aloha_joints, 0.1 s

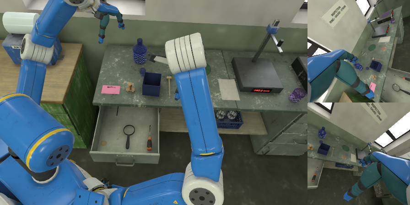R joints 121 72 -51 82 94 -115 40, 473 -239 855, 0 0 -100, 100 0 0, 96, tips 15 -12 123, 21 106 124, 4 106 125. L joints 118 51 -46 71 80 -115 45, 536 126 844, 0 0 -100, -100 0 0, 96, tips 15 12 123, 21 -106 124, 4 -106 125. Torso joints 668. Base. Camera 64 -373 1317, 51 31 -81, 57 -82 5
[2.058, 0.887, -0.797, 1.248, 1.393, -2.015, 0.777, 1.00, 0.015, 0.012, 0.123, 0.021, -0.106, 0.124, 0.004, -0.106, 0.125, 2.106, 1.253, -0.895, 1.425, 1.633, -2.011, 0.696, 1.00, 0.015, -0.012, 0.123, 0.021, 0.106, 0.124, 0.004, 0.106, 0.125, 0.668, 0.000, 0.000, 0.000]

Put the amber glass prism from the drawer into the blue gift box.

[2.058, 0.889, -0.796, 1.251, 1.394, -2.016, 0.778, 1.00, 0.015, 0.012, 0.123, 0.021, -0.106, 0.124, 0.004, -0.106, 0.125, 2.108, 1.252, -0.895, 1.427, 1.634, -2.013, 0.698, 1.00, 0.015, -0.012, 0.123, 0.021, 0.106, 0.124, 0.004, 0.106, 0.125, 0.668, 0.033, -0.046, 0.001]
